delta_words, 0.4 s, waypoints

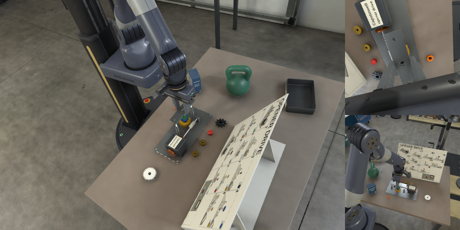R -80 694 585, 0 100 -1, -82 0 58, 34. Base. Camera 1541, -13 77 62, 99 17 0

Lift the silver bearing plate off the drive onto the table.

R left 57 down 7 away 3 close 34 B500500500
